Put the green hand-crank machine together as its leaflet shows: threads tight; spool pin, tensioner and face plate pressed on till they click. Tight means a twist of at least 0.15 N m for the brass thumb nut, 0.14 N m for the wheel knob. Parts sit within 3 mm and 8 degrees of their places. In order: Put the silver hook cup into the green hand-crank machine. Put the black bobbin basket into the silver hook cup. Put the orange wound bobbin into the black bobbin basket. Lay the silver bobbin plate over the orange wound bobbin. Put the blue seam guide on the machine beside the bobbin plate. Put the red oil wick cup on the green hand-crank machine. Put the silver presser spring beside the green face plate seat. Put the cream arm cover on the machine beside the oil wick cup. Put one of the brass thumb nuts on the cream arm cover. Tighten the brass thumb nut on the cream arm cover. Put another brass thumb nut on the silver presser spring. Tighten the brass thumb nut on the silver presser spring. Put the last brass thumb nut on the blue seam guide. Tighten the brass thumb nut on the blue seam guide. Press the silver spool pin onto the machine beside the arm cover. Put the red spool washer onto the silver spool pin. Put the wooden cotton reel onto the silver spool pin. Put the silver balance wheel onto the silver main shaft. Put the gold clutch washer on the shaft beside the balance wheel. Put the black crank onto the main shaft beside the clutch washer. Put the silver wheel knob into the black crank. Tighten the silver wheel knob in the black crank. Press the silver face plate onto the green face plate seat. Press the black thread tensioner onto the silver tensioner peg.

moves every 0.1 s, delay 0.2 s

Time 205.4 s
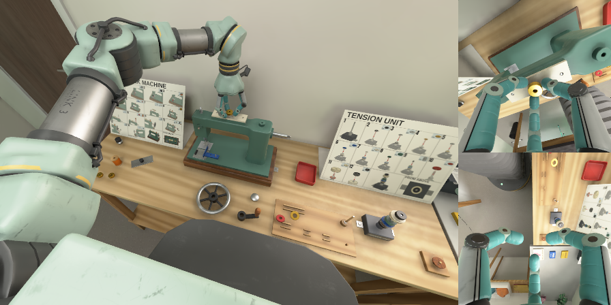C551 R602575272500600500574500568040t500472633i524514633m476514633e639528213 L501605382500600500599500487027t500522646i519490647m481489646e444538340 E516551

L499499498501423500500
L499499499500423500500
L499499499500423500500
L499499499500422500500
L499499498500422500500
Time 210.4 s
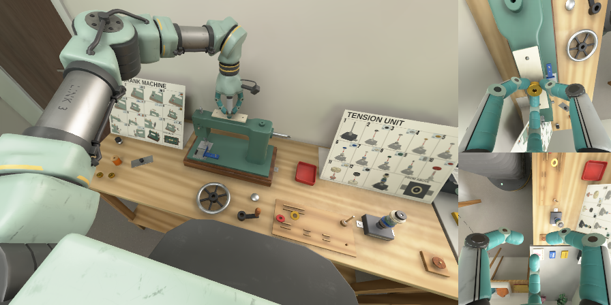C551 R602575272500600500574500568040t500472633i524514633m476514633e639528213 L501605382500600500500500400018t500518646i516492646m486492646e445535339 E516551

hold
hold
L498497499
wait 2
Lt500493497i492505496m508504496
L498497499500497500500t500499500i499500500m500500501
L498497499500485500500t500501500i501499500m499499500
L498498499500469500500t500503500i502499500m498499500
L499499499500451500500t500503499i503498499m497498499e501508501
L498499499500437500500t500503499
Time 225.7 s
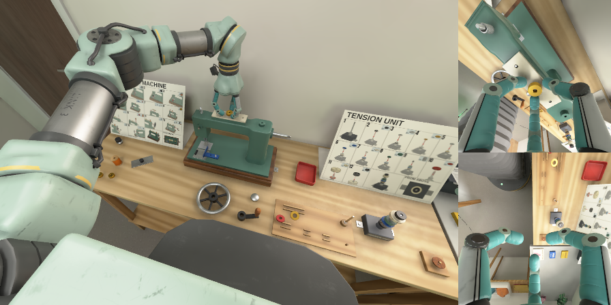C551 R602575272500600500574500568040t500472633i524514633m476514633e639528213 L501605382500600500534500594031t500524646i521489647m480488646e443541340 E516551

L499499498500422501500
L499499498500423500500
L499498499500423500500
L498499499500423500500
L498499499500422500500
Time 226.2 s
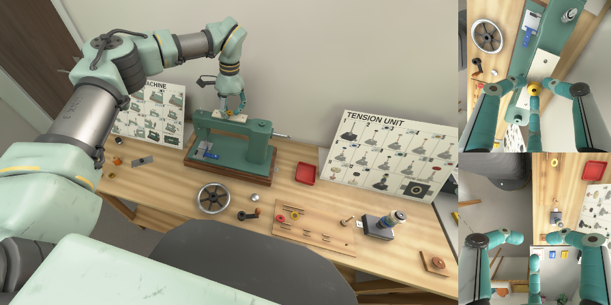C551 R602575272500600500574500568040t500472633i524514633m476514633e639528213 L501605382500600500436500577031t500524646i521489647m480488646e443544341 E516551

L498499499501422500500
L498499499501422500500
L499499499500424500500t500497500i495502499m503502500
L499499499500431500500t500496500m504502500
L499499499500445500500t500496500i495502500m504502500
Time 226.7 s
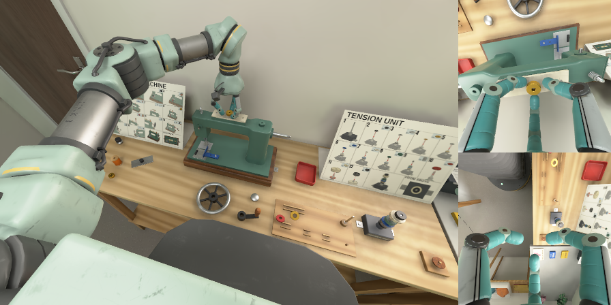C551 R602575272500600500574500568040t500472633i524514633m476514633e639528213 L501605382499600500401499484031t500523646i521489647m480488646e443547341 E516551

L498499499500475500500t500496500i500499500m504502500
L498499499500508500500t500496500i501499500m504503500
L498499499500539500500t500499500i498501499m501501499
L499499499500560500500t500496498i490506496m506504496
L499499499500571500500t500492496i485509493m511506494
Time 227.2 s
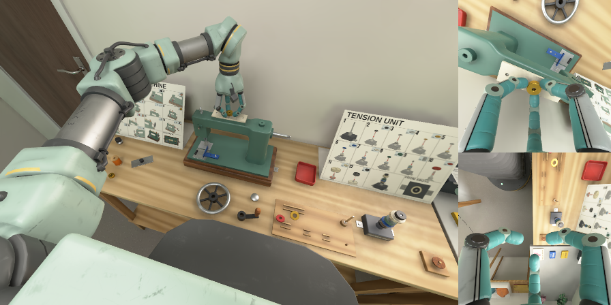C551 R602575272500600500574500568040t500472633i524514633m476514633e639528214 L501605382499600500418499442022t500518647i519489647m485491647e443549341 E516551

L499498499500576500500i487509494m511505495
L498498499500577499500t500492496i487509493m513505494e502495500
L498498499500577499500t500490495i486510492m514505493
L498498499500577500500t500489495i485511491m516506492
L498498499500578500500
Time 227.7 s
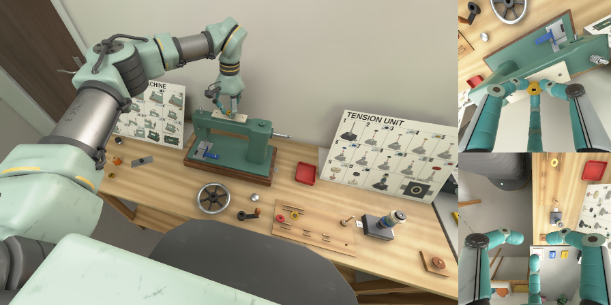C551 R602575272500600500574500568040t500472633i524514633m476514633e639528214 L501605382499600500405499533019t500517646i516490646m485493646e443546341 E516551

L498498498500578500500t500490495i485512491
L497498498500578500500
L497498499500578500500
L497498499500578500500
L497498499500578500500m517506491
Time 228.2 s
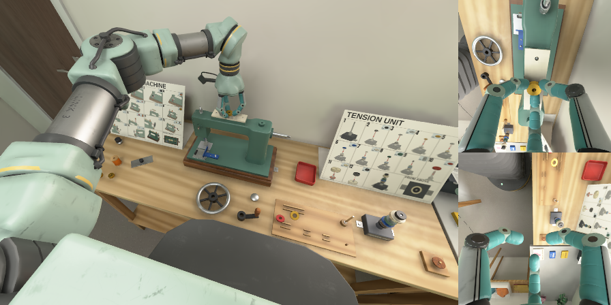C551 R602575272500600500574500568040t500472633i524514633m476514633e639528213 L501605382500600500480500598018t500517646i516491646m485492646e443543341 E516551

L497498499500577500500
L497498500500577500500
L497498500500578500500
L497498500500578500500
L497498500500578499500m517505492
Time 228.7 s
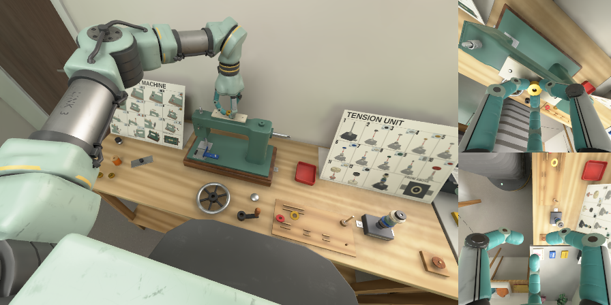C551 R602575272500600500574500568040t500472633i524514633m476514633e639528214 L501605382500600500575500567018t500517646i515491646m485492646e444539340 E516551

L497498500500578499500
L497498500500578499500
L498498500500578500500
L498498501500577500500
L498497500500577500500
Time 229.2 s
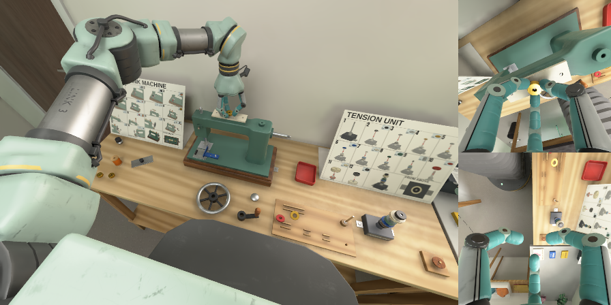C551 R602575272500600500574500568040t500472633i524514633m476514633e639528214 L501605382500600500595500469018t500518646i516492646m485492646e444537340 E516551

L498497500500576499500
L498497500500569499500
L499498500500558499500
L499498500500539500500
L499497499500522500500
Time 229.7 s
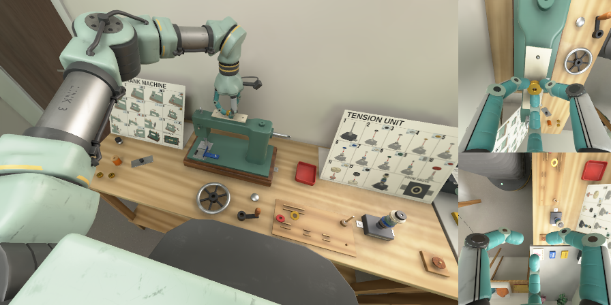C551 R602575272500600500574500568040t500472633i524514633m476514633e639528214 L501605382500600499525499403018t500518646i516492646m486492646e445535340 E516551

hold
hold
Lt500492497i490507495m511501496
Lt500491496i489507494m511502495
Lt500494497i492505496m508501496
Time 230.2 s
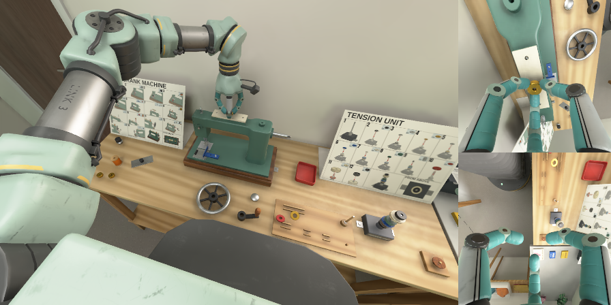C551 R602575272500600500574500568040t500472633i524514633m476514633e639528213 L501605382500600499499499400019t500518646i516492646m486492646e445534339 E516551

L499498499501499500500t500498499i497502499m503501499
L499498499501497500500t500501500i500500499m499500500
L499498499500485500500t500502500i501499500m498499500
L499498499500470500500t500503500i502498500m498498500
L498499499500451500500i502499500m498499500
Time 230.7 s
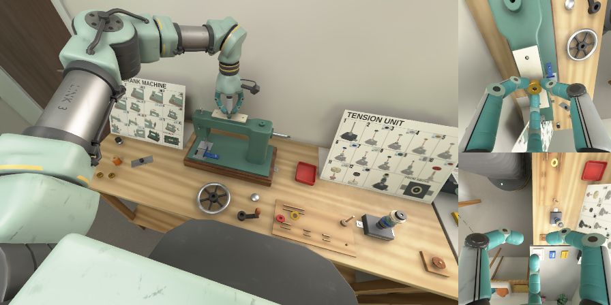C551 R602575272500600500574500568040t500472633i524514633m476514633e639528213 L501605382500600500501500400022t500520646i518491647m485491646e445534339 E516551

L498500499500437500500
L498500498500428500500t500499500
L498499498500425500500t500500499i501499500m498499500
L498499499501423500500t500501500i501498500m498498500e500511502
L498499499501423500500
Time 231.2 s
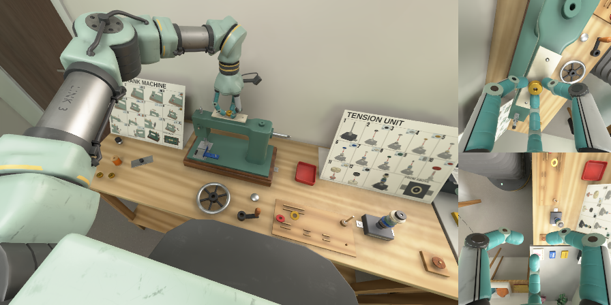C551 R602575272500600500574500568040t500472633i524514633m476514633e639528213 L501605382500600500566500425026t500522646i520490647m482490646e445535340 E516551

L498499499500422500500i500499500
L498499499500422500500m499500500
L499499498500422500500m499500500
L499499499501423500500
L499498499501423500500
